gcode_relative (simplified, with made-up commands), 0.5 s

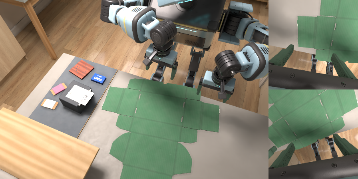R 511 2 225, 0 0 -100, -11 -99 0, 103. L 500 232 151, -1 -2 -100, 0 -100 2, 100. Base. Camera 1071 152 941, -51 -25 -83, -38 92 -5

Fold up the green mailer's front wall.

T1 G91 G1 X62.8 Y-70.1 Z-64.5 A-0.1 B0.2 C-27.4 S27.4
T2 G91 G1 X45.7 Y-87.8 Z-43.7 A-2.0 B-0.1 C0.5 S90.0
